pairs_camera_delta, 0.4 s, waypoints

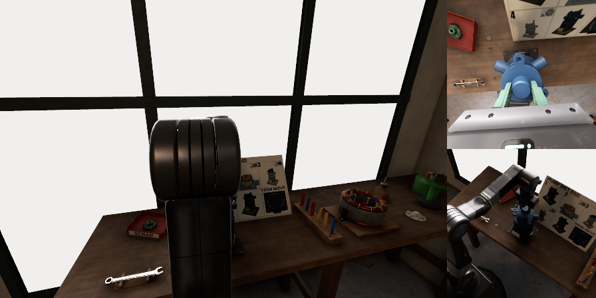R -17 144 661, 0 95 30, 97 -7 21, 40. Base. Camera 1350, 0 -95 -30

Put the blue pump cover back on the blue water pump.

position x=+1 y=+7 z=+3 rotation rx=+0.4 ry=+0.3 rz=+0.0 grip=-10 | base forward=+0 left=+0 turn_left=+0.0
